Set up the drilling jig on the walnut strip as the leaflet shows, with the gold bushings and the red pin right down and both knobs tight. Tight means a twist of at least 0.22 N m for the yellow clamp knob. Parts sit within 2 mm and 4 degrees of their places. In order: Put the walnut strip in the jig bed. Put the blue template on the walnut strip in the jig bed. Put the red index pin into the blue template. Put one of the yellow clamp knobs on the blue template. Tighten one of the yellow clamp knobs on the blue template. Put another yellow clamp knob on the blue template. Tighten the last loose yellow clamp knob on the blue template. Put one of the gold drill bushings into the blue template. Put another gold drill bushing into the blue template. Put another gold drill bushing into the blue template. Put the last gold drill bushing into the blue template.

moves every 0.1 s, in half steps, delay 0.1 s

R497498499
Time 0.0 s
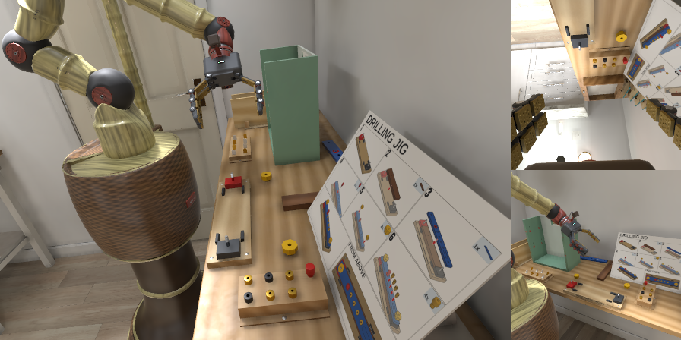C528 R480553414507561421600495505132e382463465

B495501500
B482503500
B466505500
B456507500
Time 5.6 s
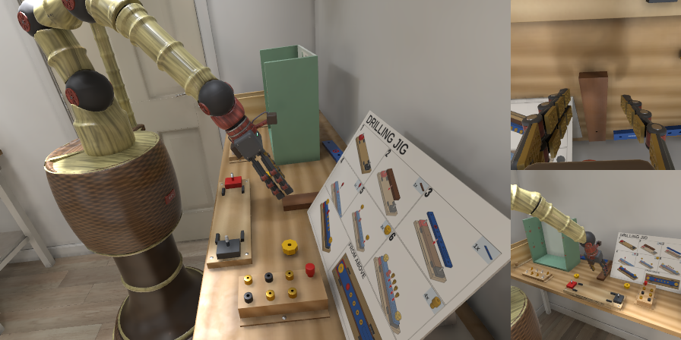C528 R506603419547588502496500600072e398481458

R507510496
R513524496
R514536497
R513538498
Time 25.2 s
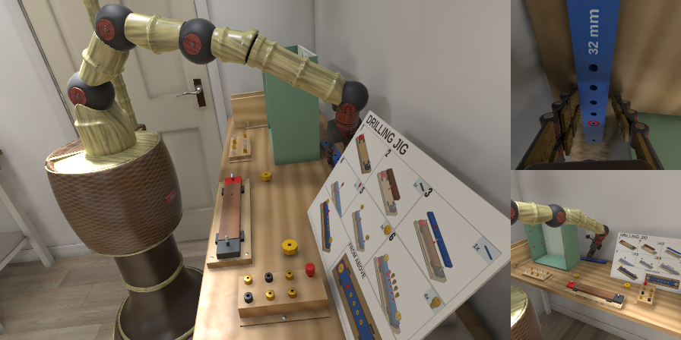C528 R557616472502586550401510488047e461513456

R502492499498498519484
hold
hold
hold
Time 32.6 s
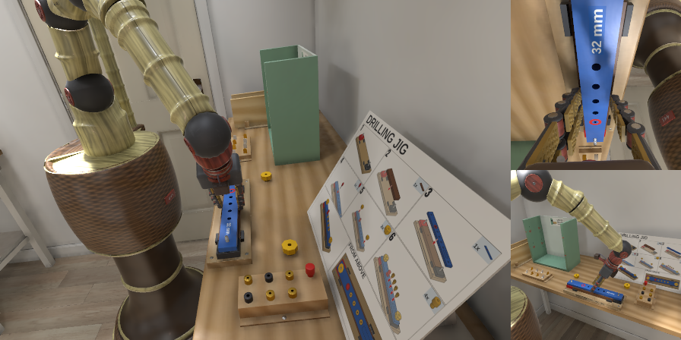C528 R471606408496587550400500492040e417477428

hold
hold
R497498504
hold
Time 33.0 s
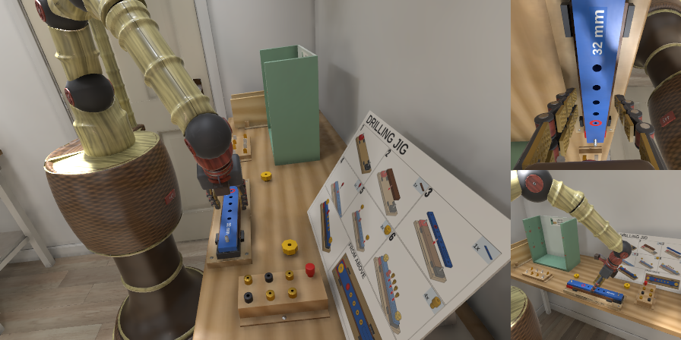C528 R471607408496586550400500492055e417478428

hold
hold
R497480499
R499462494499498498474
R508444480497492495500
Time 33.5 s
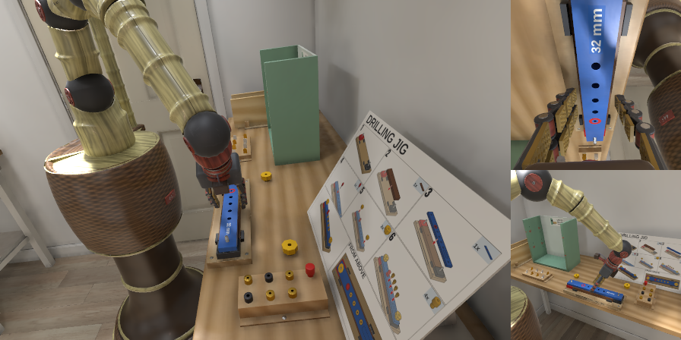C528 R471605407496587550400500492055e416477428

R517438467493484490500
R537454444488466481500
R555476426483448475500
R566490413480438472500
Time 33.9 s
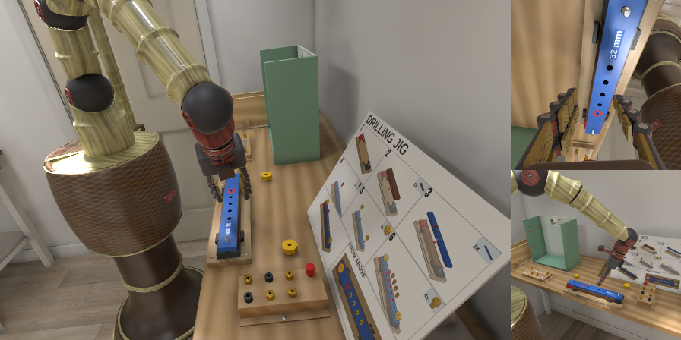C528 R477595398497590544404510474048e415473428

R571492409477434471500
R570492407475430472500
R568492408474428475500
R570490407474428479500
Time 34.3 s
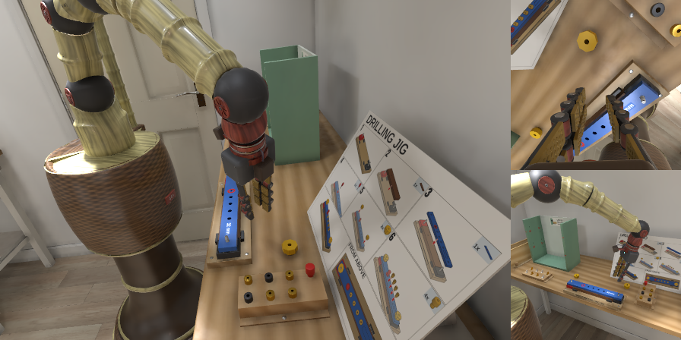C528 R492594378497596528431518430029e423479424

R571492409476428483500
R569492410475428486500
R565496414476432487500
R553508431479444493500
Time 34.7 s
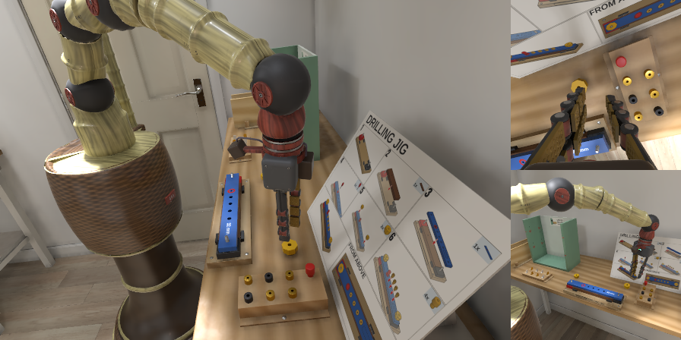C528 R507592359498599510478509403029e432487418

R538524450484458495500
R521536474489476496500
R506534490495490498500
R500520500
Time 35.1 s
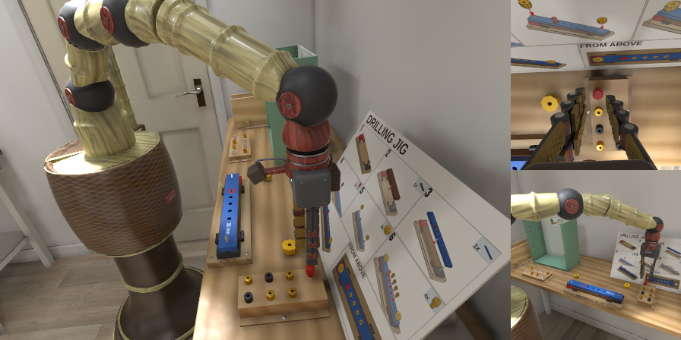C528 R514598350499600501503501400029e438495415

R499504503
hold
hold
R496506502499500498500
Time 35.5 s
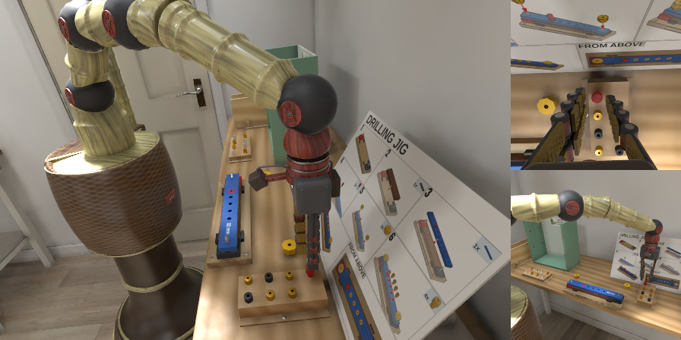C528 R514600350499600500504500400029e438497415

R496518502
R496526502
R498526501
R496524502
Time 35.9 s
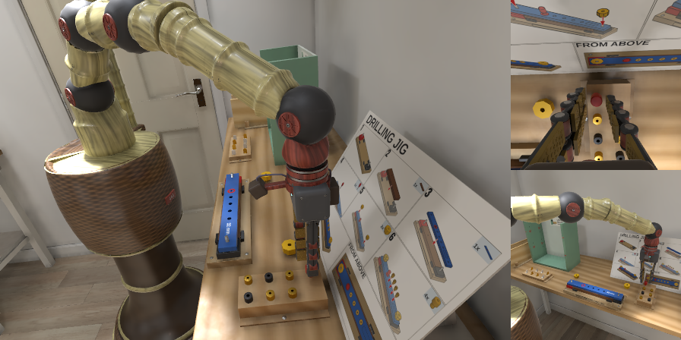C528 R514605349500600500504500400029e439499414

R497520504
hold
hold
hold
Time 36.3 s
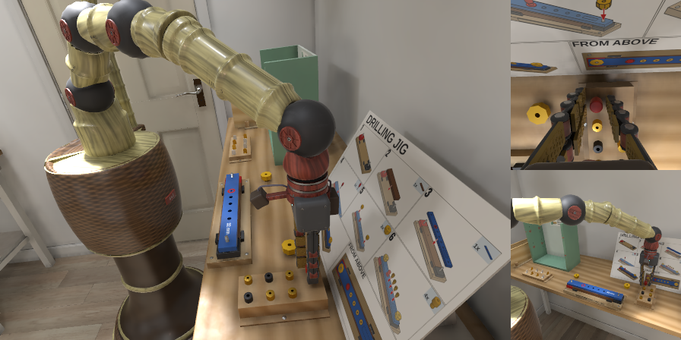C528 R514608349500600500504500400029e439501414

R496496502
hold
hold
R499496503498500501480
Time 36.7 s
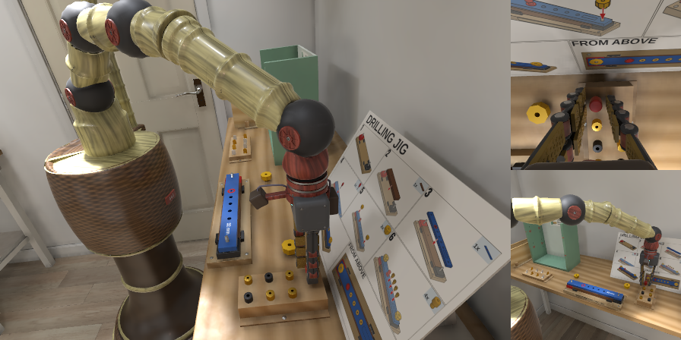C528 R514608349500600500504500400029e439501413

hold
R500496504499500498500
R497496504
hold
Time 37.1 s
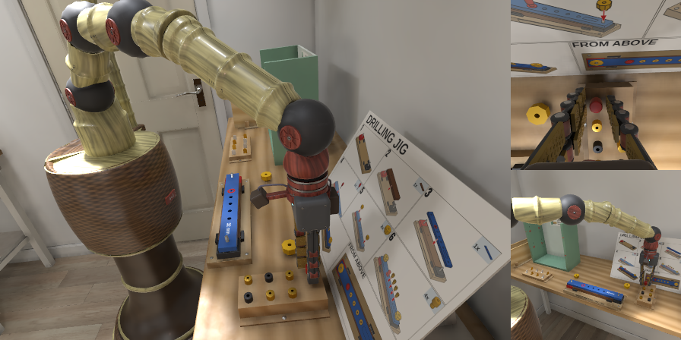C528 R514608349501600499504499400027e439500414

hold
hold
hold
hold
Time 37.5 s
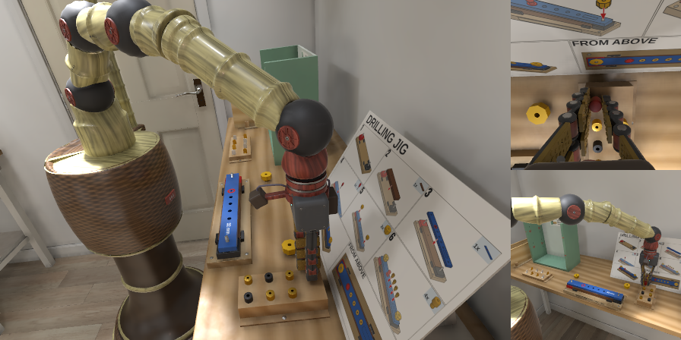C528 R514608349501600500504500400016e439500414

hold
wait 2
R499478503
R499460503
R498440505
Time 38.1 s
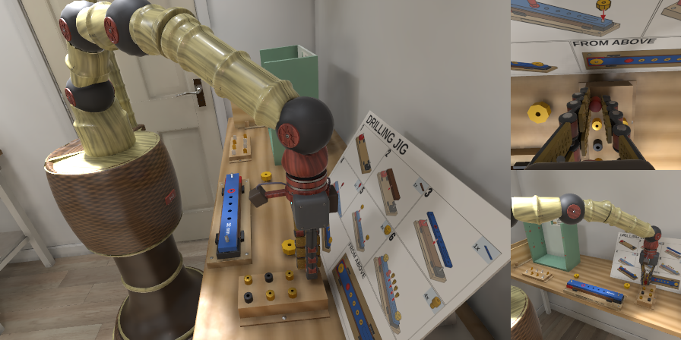C528 R514606349501600500504500400015e438500414

R493436513
R482440531
R469454555
R456470582501500502500
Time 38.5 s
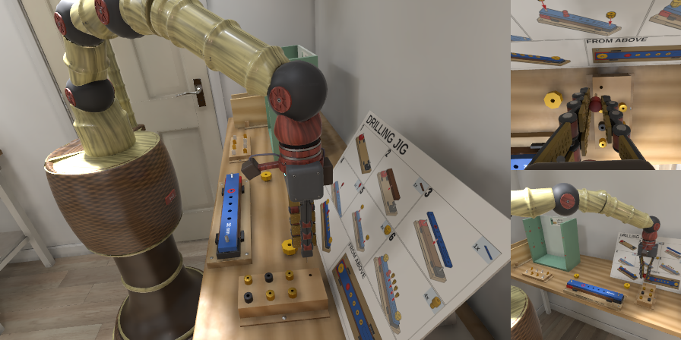C528 R512595353501600499504499400015e435491417

R446480598
R439488606
R440488608
R440490608
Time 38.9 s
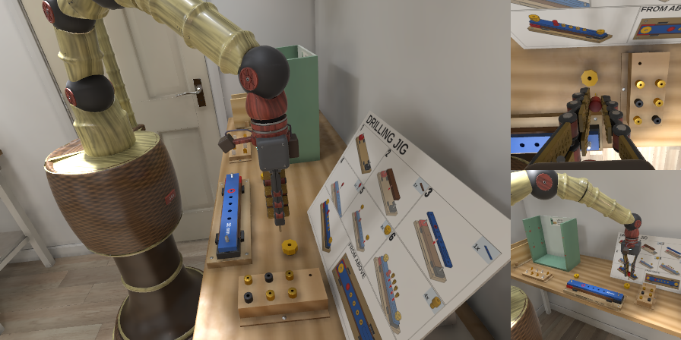C528 R500592373501600499504499400015e426477430

R442490607
R442490607
R442488607
R440488608
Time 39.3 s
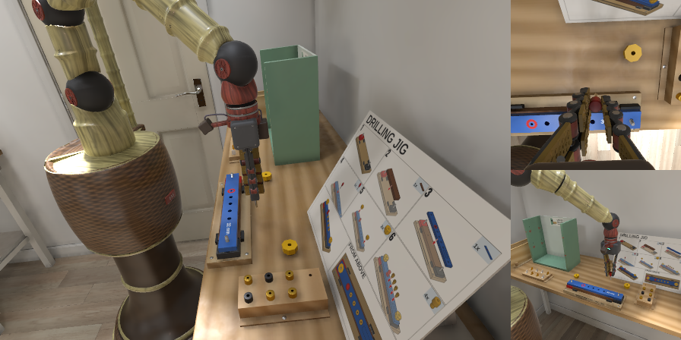C528 R488590396501600499504499400015e414466444

R441488605
R442488603
R445494596
R458512577
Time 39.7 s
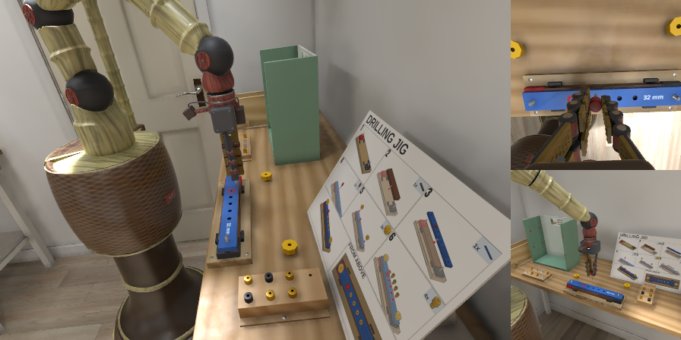C528 R476588417501600499504499400015e401458456

R472530552
R486540525
R495536507
R496522500
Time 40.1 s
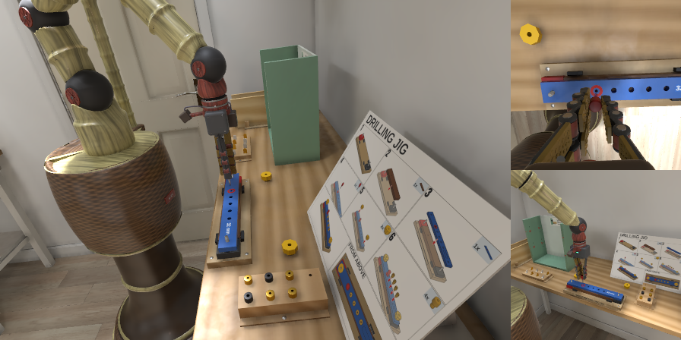C528 R471595427500600500504500400015e398457461

hold
hold
hold
hold
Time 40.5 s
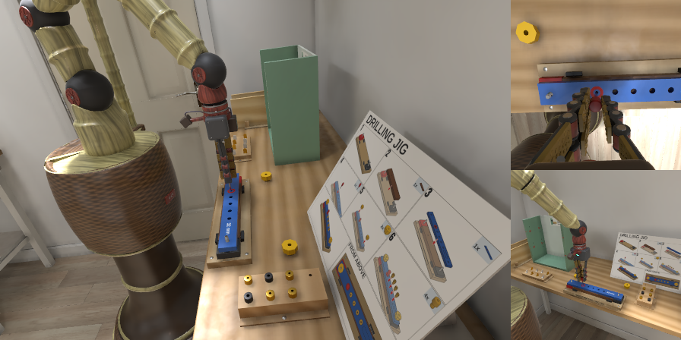C528 R470597427500600500504500400015e399458460

hold
R499498498
R500498496
hold
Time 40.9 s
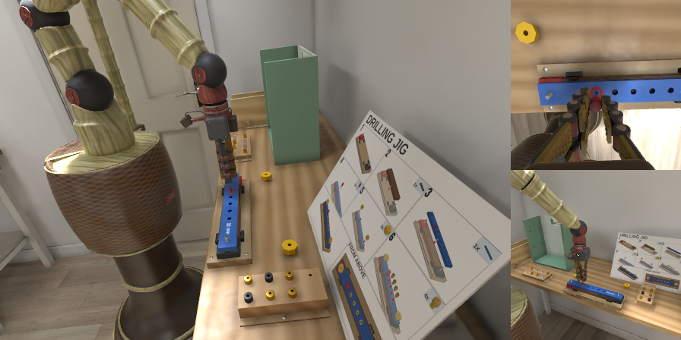C528 R471597427500600500504500400015e399458460

hold
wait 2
R498498501
R498502501
R498504501
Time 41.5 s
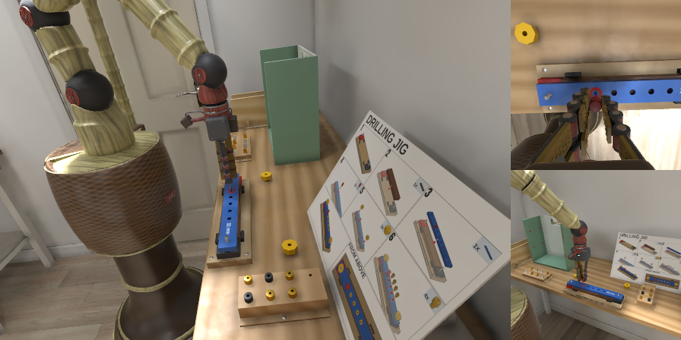C528 R471597427500600500504500400015e399458460

R497506499
R497506499
R497504499
hold
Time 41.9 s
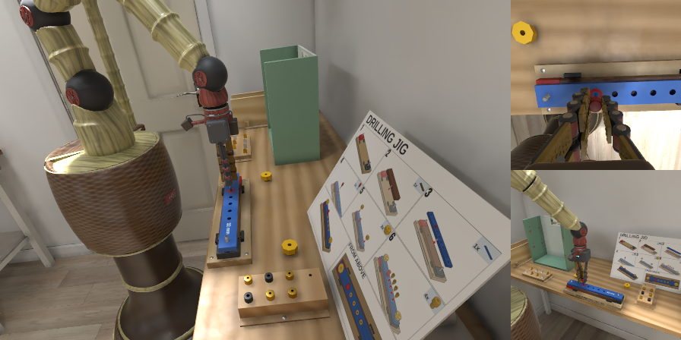C528 R471599427500600500504500400015e400459459

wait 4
R498496501
hold
hold
hold
R497504499
R497510499
R497512499
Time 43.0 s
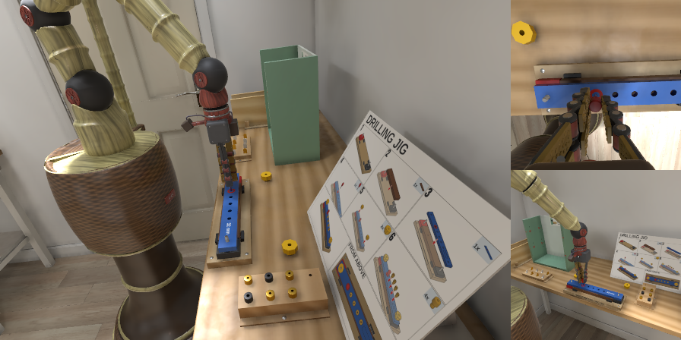C528 R471600427500600500504500400015e400459459

R497510499
R498512501
R497514499
R497510499
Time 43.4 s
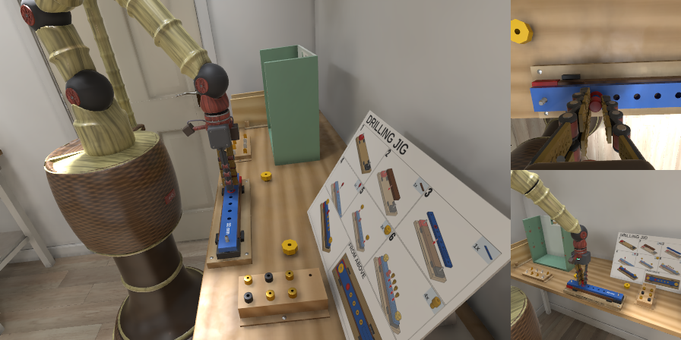C528 R471603427500600500504500400015e402461459

R497508499
hold
hold
R498502501500500500511
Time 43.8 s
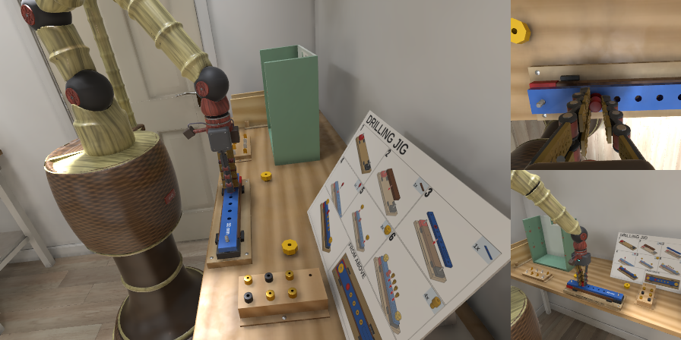C528 R471605427500600500504500400015e403462458

hold
hold
hold
hold
hold
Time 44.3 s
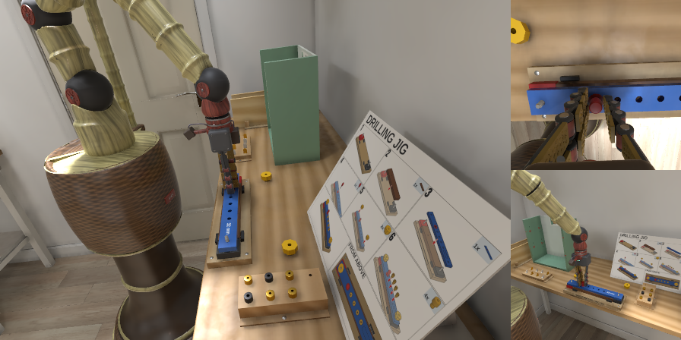C528 R471605427500600500504500400025e403462458

R496494500
hold
hold
hold
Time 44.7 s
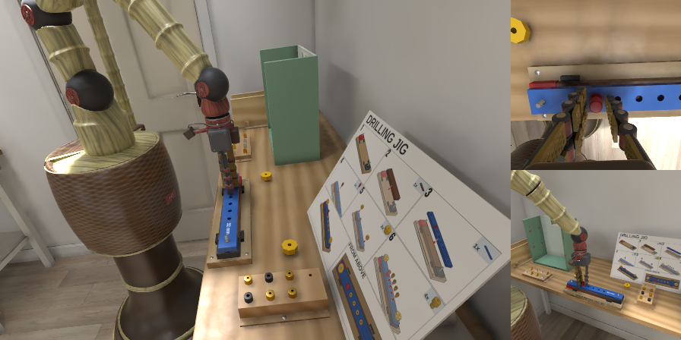C528 R471605427500600500504500400027e403462458

R497482499
R498462501500498500526
R503440505500490500500
R509432513500476500500
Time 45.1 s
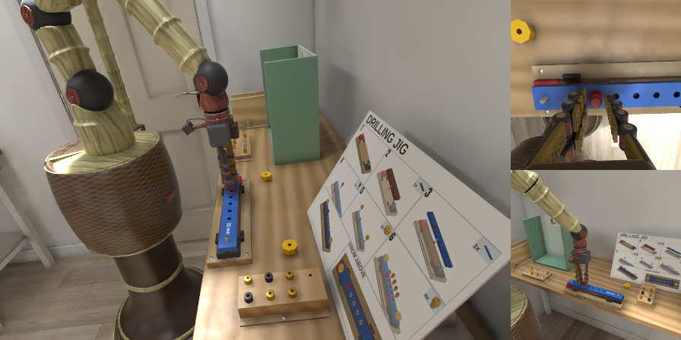C528 R471600427500600500505500400027e401460459

R522452527500450500500
R533480539500426500500
R539500548501414502500
R539504548502412499500
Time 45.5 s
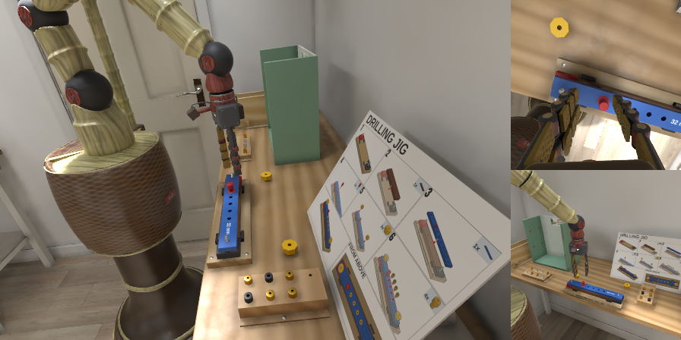C528 R476592433500600499544499410052e399457462

R537506547502412499500
R537504547502412499500
R537504547502412499500
R538502546502414499500
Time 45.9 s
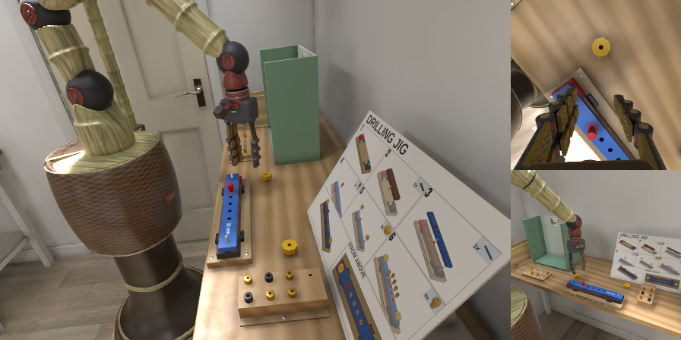C528 R485594444500600499589500455053e405458464

R536504545502414499500
R536506545504414498500
R531520540504424498500
R527532531502438499500
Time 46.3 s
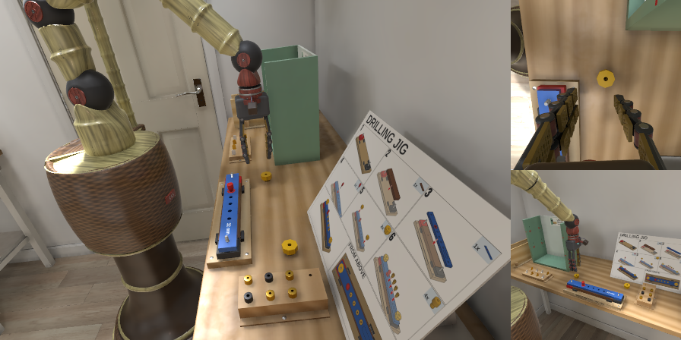C528 R493596454500600500599500516053e412460467

R513540518501464497500
R503536505501486497500
R497520499
hold
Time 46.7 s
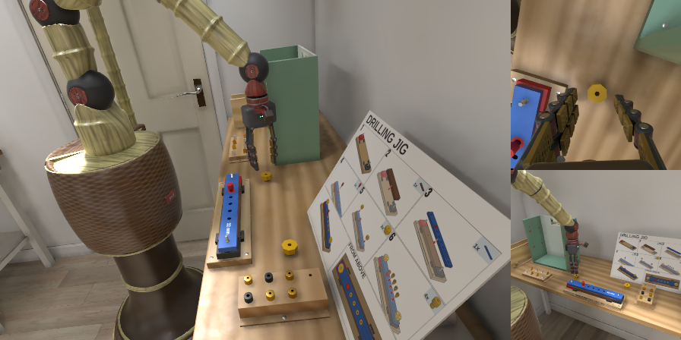C528 R496604457500600500592500538053e418464468

R497496499
hold
R497500499
R499512498500498500500
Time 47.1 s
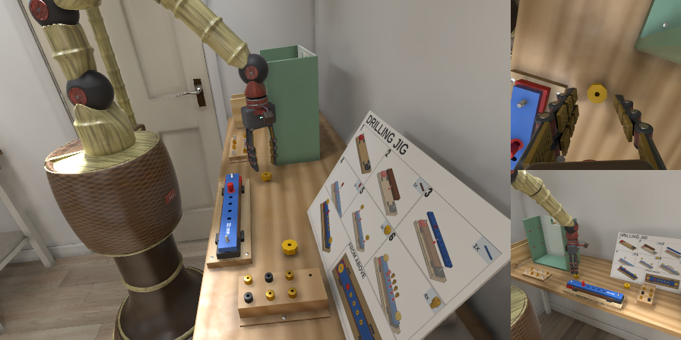C528 R496604457500600500593500538053e418464468

R500526500
R498536501
R498536501
R497532499
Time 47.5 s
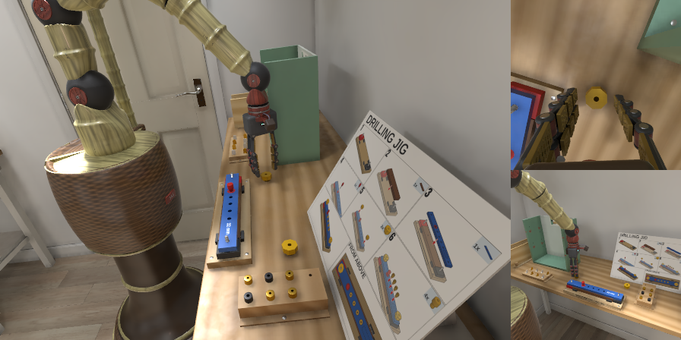C528 R496611458500600500592500539053e421467467

R497528499
hold
R497504499
hold
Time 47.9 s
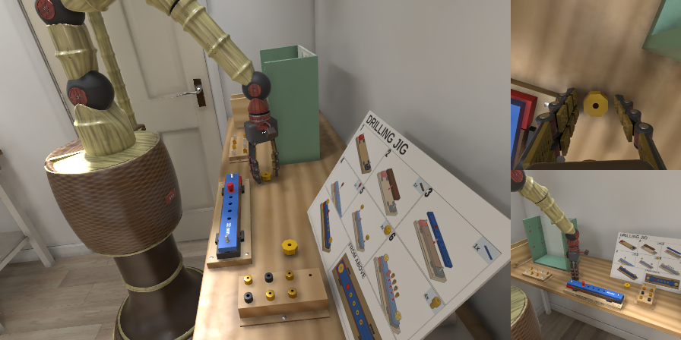C528 R496616458500600500592500539053e424470467

hold
R497496499500500500471
hold
hold
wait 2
